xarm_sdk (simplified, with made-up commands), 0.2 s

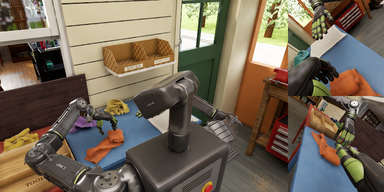R 435 -210 891, 11 30 -95, 38 87 32, 30, tips 55 104 74, 27 143 96, 4 153 102, -18 145 98, -40 123 86. L 514 33 886, 0 -11 -99, 8 99 -11, 50, tips 15 -14 124, 21 -79 125, 4 -79 125, -12 -80 121, -28 -82 109. Base. Camera -309 326 1536, 75 -48 -46, -54 -84 -2
right.set_servo_cartesian([434.6, -209.9, 891.5, 161.6, -1.3, 156.6])
right.set_gripper_position(264)
right.move_thumb(55.4, 103.6, 74.0)
right.move_index(26.6, 143.3, 96.4)
right.move_middle(4.5, 153.5, 101.8)
right.move_ring(-17.9, 144.8, 97.7)
right.move_little(-40.0, 122.8, 85.6)
left.set_servo_cartesian([514.3, 33.1, 886.2, -173.6, 0.5, 175.3])
left.set_gripper_position(447)
left.move_thumb(14.9, -13.9, 124.3)
left.move_index(20.8, -79.4, 125.5)
left.move_middle(4.1, -79.3, 125.2)
left.move_ring(-12.5, -80.0, 121.3)
left.move_little(-27.5, -81.9, 109.1)
base.move(0.0, 0.0, 0.0)

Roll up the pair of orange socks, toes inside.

right.set_gripper_position(266)
right.move_index(26.7, 143.4, 96.4)
right.move_middle(4.5, 154.0, 102.0)
right.move_ring(-18.0, 144.9, 97.5)
left.set_servo_cartesian([519.5, 22.4, 870.2, -171.4, 0.5, 175.3])
left.set_gripper_position(448)
left.move_thumb(15.0, -14.0, 124.3)
left.move_index(20.7, -79.7, 125.4)
left.move_middle(4.1, -79.2, 125.1)
left.move_ring(-12.4, -79.9, 121.1)
left.move_little(-27.4, -82.1, 109.0)
base.move(0.0, -0.1, 0.0)
